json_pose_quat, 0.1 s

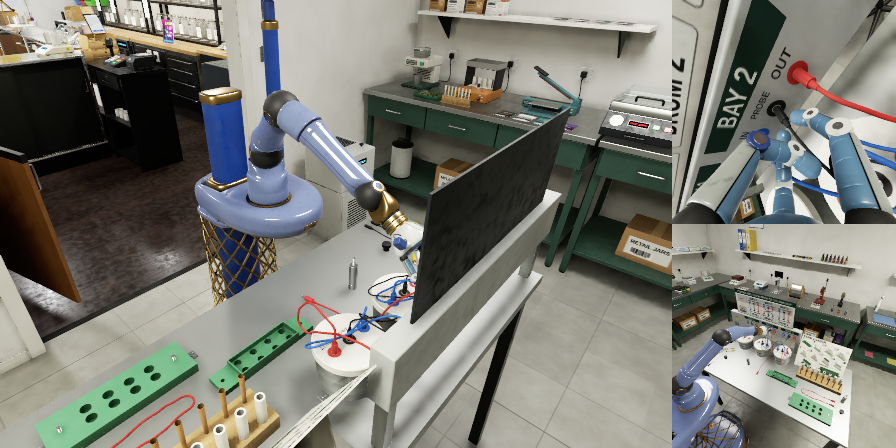R 796 -114 211, 84 0 -54, -54 1 -84, 26, tips 0 28 100, 15 8 146, -15 9 146. Base. Camera 1103 -832 794, -56 65 -51, 75 66 2
{"arm": {"position": [0.796, -0.114, 0.211], "rotation": [0.341, -0.616, 0.624, -0.339], "gripper": 0.026, "thumb": [0.000, 0.028, 0.100], "index": [0.015, 0.008, 0.146], "middle": [-0.015, 0.009, 0.146]}, "base": [0.000, 0.000, 0.000]}

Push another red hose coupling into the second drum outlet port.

{"arm": {"position": [0.767, -0.116, 0.220], "rotation": [0.325, -0.637, 0.612, -0.339], "thumb": [0.000, 0.028, 0.101], "middle": [-0.014, 0.009, 0.146]}}
